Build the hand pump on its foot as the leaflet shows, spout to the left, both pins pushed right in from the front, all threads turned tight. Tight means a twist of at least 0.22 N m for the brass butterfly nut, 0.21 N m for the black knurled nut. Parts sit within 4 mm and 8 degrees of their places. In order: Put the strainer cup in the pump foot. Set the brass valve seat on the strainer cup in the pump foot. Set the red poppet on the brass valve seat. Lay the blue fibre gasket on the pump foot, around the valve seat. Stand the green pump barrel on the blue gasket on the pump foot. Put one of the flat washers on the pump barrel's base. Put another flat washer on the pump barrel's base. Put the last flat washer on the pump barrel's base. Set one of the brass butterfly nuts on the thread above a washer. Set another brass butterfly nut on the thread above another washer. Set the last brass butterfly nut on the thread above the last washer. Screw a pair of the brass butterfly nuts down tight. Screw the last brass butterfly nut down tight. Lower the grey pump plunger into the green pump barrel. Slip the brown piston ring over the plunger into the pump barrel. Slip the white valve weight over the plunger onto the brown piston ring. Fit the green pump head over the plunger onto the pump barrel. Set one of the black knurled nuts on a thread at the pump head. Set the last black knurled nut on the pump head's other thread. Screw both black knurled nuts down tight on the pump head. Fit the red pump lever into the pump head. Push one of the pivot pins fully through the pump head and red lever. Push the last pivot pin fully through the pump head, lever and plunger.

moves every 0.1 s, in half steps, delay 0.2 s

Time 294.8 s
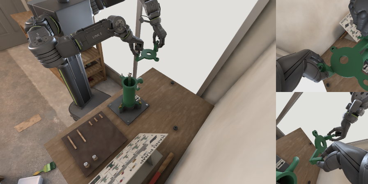C551 R503610405523594475574500568000t514532604i514549605m506537553r491536547l482535543e415581359 L533610433500600500432500574018t513476604i520446605m506446605r491465548l482465543e493563522

R434496411499494502500e419514465 L427494419500492500500
R434496411500494500500e420512470 L427494419498494499500
R433496413500494500500e420512475 L427496419498494499500
R433496413500494500500e420512479 L428496421498494499500
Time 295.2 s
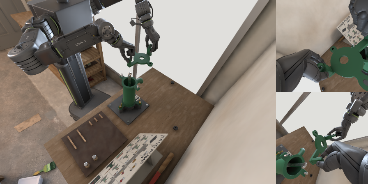C551 R494609392524594475571500570000t514532604i514549605m506537553r491536547l482535543e401584352 L523609420500600500430500571018t513476604i520446605m506446605r491465548l482465543e490558510

R440506424499494502500 L436506431500494500500
R453526441 L449524448
R470532464 L468530468500496500500
R486522485 L485522487
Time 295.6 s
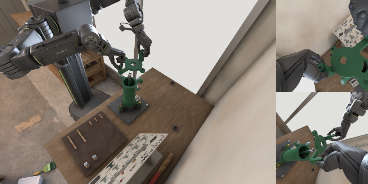C551 R483609377525594476569500573000t514532604i514549605m506537553r491536547l482535543e387586348 L511609406500600500427500569018t513476604i520446605m506446605r491465548l482465543e486556497

R494508499
L499498506
hold
hold
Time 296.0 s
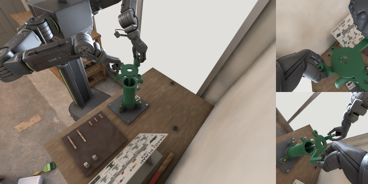C551 R478614370525594477568500573000t514532604i514549605m506537553r491536547l482535543e382588347 L506614399500600500426500567018t513476604i520446605m506446605r491465548l482465543e485557491

R498500503 L499500506
R500506504 L501506505
R501518505 L500516507
R500530504 L500528507e504512493
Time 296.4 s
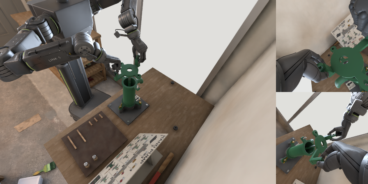C551 R478614370525594476568501573000t514532604i514549605m506537553r491536547l482535543e382588347 L506614400500600500426500567018t513476604i520446605m506446605r491465548l482465543e485558491

R497552505 L499552506e506520490
R495568504 L498568503e508528486
R496564502 L498562503e508530486
R498546503 L497544505e506522490
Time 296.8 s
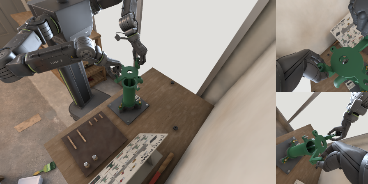C551 R478620370524594476568501573000t514532604i514549605m506537553r491536547l482535543e382590347 L506619400500600500426500567018t513476604i520446605m506446605r491465548l482465543e486559491

R498522503
hold
L497496505
hold
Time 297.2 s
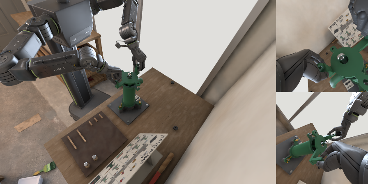C551 R479629370524594477568501573000t514532604i514549605m506537553r491536547l482535543e381593347 L506629400500600500426500567018t513476604i520446605m506446605r491465548l482465543e487563489

Lt502478492i499509497m498511495r500499499
hold
L500494504
L500494504
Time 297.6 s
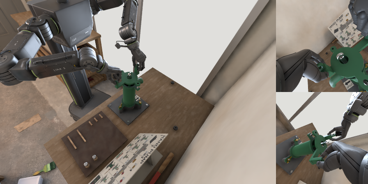C551 R478629370525594476568501573000t514532604i514549605m506537553r491536547l482535543e381593347 L506629400500600500426500567018t513476604i520446605m506446605r491465548l482465543e487563489

R497502505 L500500504
R497510505 L500510504
R498520503 L500518504e511528497
R498524503 L500522504e514534499
